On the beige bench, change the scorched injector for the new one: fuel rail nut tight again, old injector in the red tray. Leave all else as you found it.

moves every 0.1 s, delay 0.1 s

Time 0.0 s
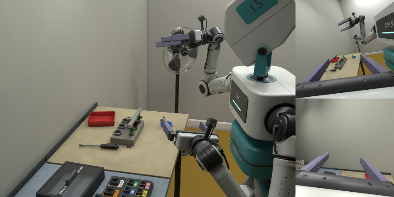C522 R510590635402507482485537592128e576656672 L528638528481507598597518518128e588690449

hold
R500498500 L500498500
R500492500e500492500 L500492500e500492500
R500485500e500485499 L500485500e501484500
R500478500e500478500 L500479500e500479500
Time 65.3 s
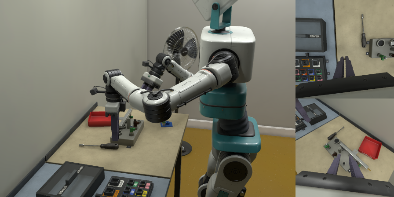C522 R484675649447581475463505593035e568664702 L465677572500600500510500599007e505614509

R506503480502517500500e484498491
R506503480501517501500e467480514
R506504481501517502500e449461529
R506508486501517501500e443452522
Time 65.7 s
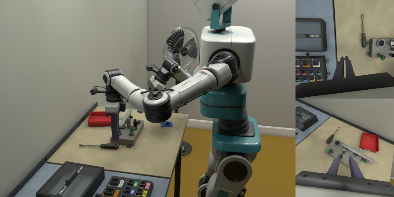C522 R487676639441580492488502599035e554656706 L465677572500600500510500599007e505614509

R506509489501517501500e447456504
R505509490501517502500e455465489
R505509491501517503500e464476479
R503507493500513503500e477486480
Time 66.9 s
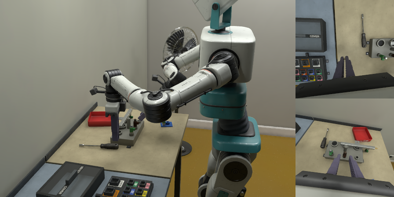C522 R489681634437576514522500598035e528636699 L464677572500600500510500599007e505614509

hold
R498504501e498497501
R494508502e497494503
R489513503e496490504
R486517504e495488504
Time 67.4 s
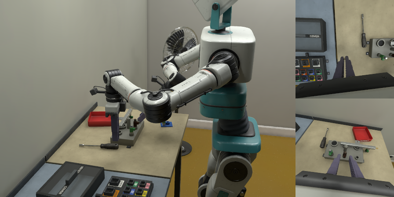C522 R488683634437576514522500598035e528635699 L465677572500600500510500599007e505614509

R485518504e494487503
R487516503e494488502
R491510502e495490500
R496506500e496492500
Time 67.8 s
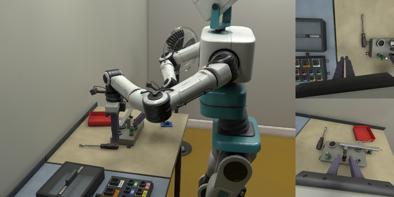C522 R482690636437576515522499598035e525630701 L464677572500600500510500599007e505614509

R498503500e498496500
Re499498500
hold
R500499500500500500465
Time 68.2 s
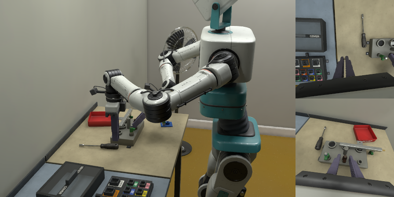C522 R481692636437576515522500598035e524628700 L465677572500600500510500599007e505614509

hold
hold
hold
hold
hold
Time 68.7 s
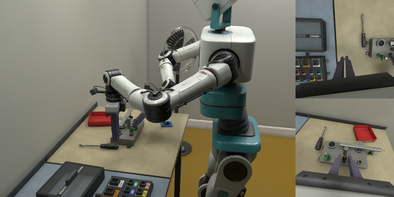C522 R481692636437577514522500598016e524628700 L465677572500600500510500599007e505614509

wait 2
R501498500
R501496500e496492499
R500493500e494488499
R500489500e493486499
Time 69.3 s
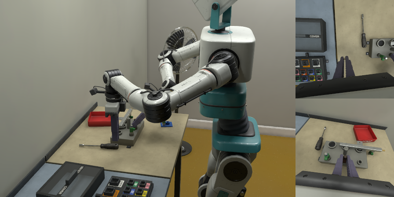C522 R481692636438577514522500598015e523626700 L464677572500600500510500599007e505614509

R501484500e493485499
R500481500e494485499
R500482500e494484498
R501490499e494485498
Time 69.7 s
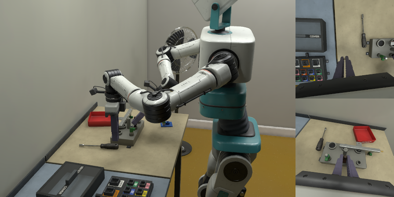C522 R481686636437576514522500598015e521619700 L464677572500600500510500599007e505614509

R500496500
hold
R500499500
R500499500
